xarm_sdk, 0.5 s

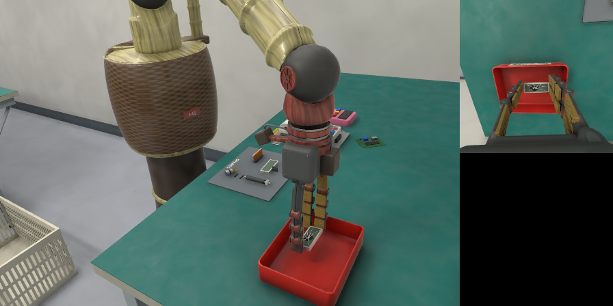R 845 -141 52, 3 -5 -100, -36 93 -6, 58. Base. Camera 1178 -500 482, -74 48 -48, 58 81 -9
arm.set_servo_cartesian([844.7, -140.7, 52.1, -176.7, 0.8, -159.1])
arm.set_gripper_position(375)
base.move(0.0, 0.0, 0.0)

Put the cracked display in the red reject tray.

arm.set_servo_cartesian([844.8, -140.5, 25.4, -176.7, 1.0, -159.7])
arm.set_gripper_position(440)
base.move(0.1, 0.0, 0.0)
